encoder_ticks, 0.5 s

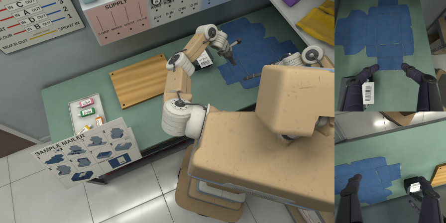R joints 64 5 -59 67 -80 -34 20, 474 -34 194, 20 30 -93, -43 88 19, 126, tips 0 -74 146, 0 74 147. L joints 60 15 -47 55 -67 -29 140, 561 120 188, 32 -39 -86, -79 -61 -2, 50, tips 0 33 147, 0 -33 146. Torso joints 602. Base. Camera -196 222 1173, 35 14 -93, 27 -96 -4
2778,2110,1380,2808,1138,1665,2278,126,0,-74,146,0,74,147,2734,2219,1517,2677,1287,1724,3640,50,0,33,147,0,-33,146,602,0,0,2048

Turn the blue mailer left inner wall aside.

2778,2110,1380,2810,1137,1664,2280,126,0,-74,146,0,74,147,2733,2220,1518,2680,1286,1723,3641,50,0,34,146,0,-33,146,602,21,-26,2044
